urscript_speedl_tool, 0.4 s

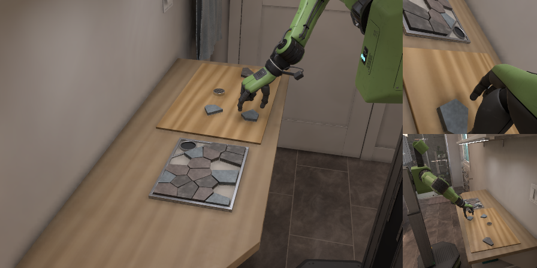R 172 685 1275, -8 98 18, -95 -2 -31, 44, tips 15 7 124, 15 87 125, 7 44 74, -10 40 66. Base. Camera 732, 0 53 85, 100 -1 0

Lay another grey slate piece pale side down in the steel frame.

speedl(in_tool([0.009, 0.000, 0.047, 0.00, 0.00, 0.00]), a=5)
rq_move(138)
set_thumb([0.000, 0.000, 0.000])
set_index([0.000, 0.000, 0.000])
set_middle([0.000, 0.000, 0.000])
set_ring([0.000, 0.000, 0.000])
set_base([0.000, 0.000, 0.000])
